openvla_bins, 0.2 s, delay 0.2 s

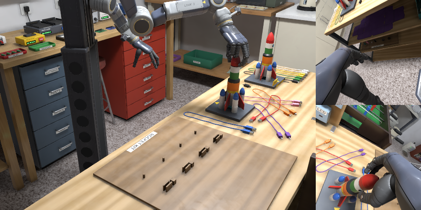R 304 -172 1240, 0 89 46, 60 36 -71, 43, tips 15 18 124, 23 76 126, 7 76 126, -10 40 62, -22 40 56. L -66 -208 1677, 1 89 45, -99 -6 13, 96, tips 15 12 123, 21 -106 124, 4 -106 125, -13 -107 122, -28 -104 102. Base. Camera 1428, -1 -89 -45

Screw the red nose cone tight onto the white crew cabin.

128 128 128 127 63 94 113 128 128 128 128 128 128 128 128 128 128 128 129 128 128 128 128 128 128 128 128 128 255 128 128 128 128 128 128 128 128 128 128 128 128 128 128 128 128 128 128
